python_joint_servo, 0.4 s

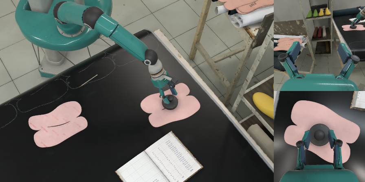R joints 22 37 76 142 -28 27, 648 -489 812, 50 -25 -83, -44 -90 0, 48. L joints 21 5 136 104 58 14, 490 184 989, 76 -65 -7, -65 -74 -17, 96. Torso joints 398. Camera 679 -1380 2357, -10 49 -86, 98 22 1
right.servo_j([0.382, 0.652, 1.328, 2.476, -0.497, 0.464])
right.gripper.move(0.048)
left.servo_j([0.375, 0.087, 2.375, 1.810, 1.010, 0.243])
left.gripper.move(0.096)
torso.move(0.398)

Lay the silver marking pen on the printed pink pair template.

right.servo_j([0.350, 0.498, 1.507, 2.322, -0.545, 0.763])
right.gripper.move(0.051)
